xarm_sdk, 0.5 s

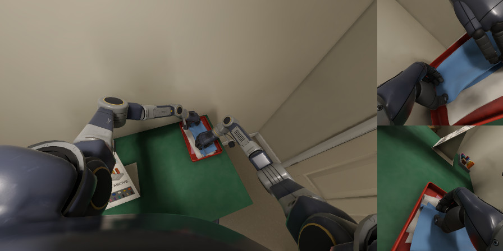R 438 -6 33, -6 9 -99, -44 89 10, 13, tips 16 36 121, 21 62 124, 4 67 124, -13 68 122, -28 70 109. L 586 86 37, 7 4 -100, -53 85 0, 30, tips 15 -25 124, 21 -70 125, 4 -69 125, -12 -70 122, -27 -72 109. Base. Head 12 56. Camera 105 15 757, 54 12 -83, 21 -98 0
right.set_servo_cartesian([437.9, -6.4, 33.4, 174.1, -0.6, -153.4])
right.set_gripper_position(119)
right.move_thumb(15.9, 36.0, 121.5)
right.move_index(21.0, 62.3, 123.7)
right.move_middle(3.8, 66.5, 124.4)
right.move_ring(-12.6, 68.0, 121.6)
right.move_little(-27.6, 70.1, 109.2)
left.set_servo_cartesian([586.0, 86.2, 37.3, 180.0, 4.7, -147.7])
left.set_gripper_position(261)
left.move_thumb(15.3, -25.0, 124.0)
left.move_index(21.0, -69.6, 125.1)
left.move_middle(4.0, -69.4, 125.1)
left.move_ring(-12.4, -69.9, 122.0)
left.move_little(-27.5, -72.1, 109.3)
base.move(0.0, 0.0, 0.0)
head.move(12.0, 56.0)

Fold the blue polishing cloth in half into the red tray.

right.set_servo_cartesian([438.0, -7.4, 31.9, 174.2, -0.6, -153.5])
right.set_gripper_position(186)
right.move_thumb(15.1, 31.2, 123.4)
right.move_index(21.0, 66.3, 124.9)
right.move_middle(3.7, 66.3, 125.1)
right.move_ring(-12.6, 63.0, 121.6)
right.move_little(-27.6, 65.1, 109.2)
left.set_servo_cartesian([585.9, 86.3, 37.8, 180.0, 4.8, -147.8])
left.set_gripper_position(267)
left.move_thumb(15.4, -24.3, 124.1)
left.move_index(21.0, -70.3, 125.3)
left.move_middle(4.0, -69.9, 125.2)
left.move_ring(-12.4, -69.8, 122.0)
left.move_little(-27.4, -71.9, 109.3)
base.move(-0.2, -0.1, 0.0)
